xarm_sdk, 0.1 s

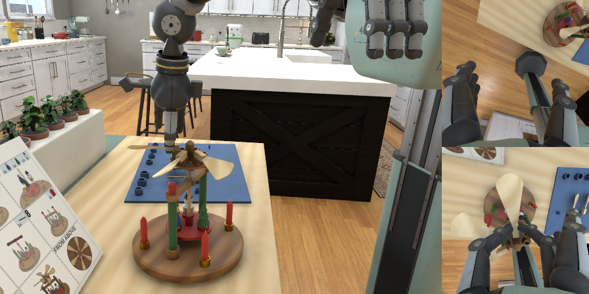R 594 1 256, 3 -13 -99, -13 -98 12, 5, tips 0 -13 144, 23 89 140, 0 10 146, -23 78 145. L 418 301 478, 0 0 -100, 0 -100 0, 126, tips 0 76 145, 23 -74 147, 0 -74 147, -23 -74 147. Base. Camera 683 680 493, -26 -90 -34, -96 27 3
right.set_servo_cartesian([593.8, 1.1, 255.9, 172.9, -2.8, -7.0])
right.set_gripper_position(32)
right.move_thumb(0.0, -12.6, 143.7)
right.move_index(23.0, 89.1, 140.0)
right.move_middle(0.0, 9.9, 146.0)
right.move_ring(-23.0, 78.1, 145.1)
left.set_servo_cartesian([417.6, 301.3, 478.4, 179.9, 0.2, 0.0])
left.set_gripper_position(850)
left.move_thumb(0.0, 75.7, 144.9)
left.move_index(23.0, -74.0, 146.6)
left.move_middle(0.0, -74.0, 146.5)
left.move_ring(-23.0, -74.0, 146.5)
base.move(0.0, 0.0, 0.0)

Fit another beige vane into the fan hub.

right.set_servo_cartesian([593.8, 0.7, 254.0, 173.0, -3.2, -7.0])
right.set_gripper_position(0)
right.move_thumb(0.0, 15.1, 127.9)
right.move_index(23.0, 89.4, 140.0)
right.move_middle(0.0, -31.1, 115.1)
right.move_ring(-23.0, 78.8, 145.1)
left.set_servo_cartesian([417.4, 301.2, 478.5, 180.0, 0.1, 0.0])
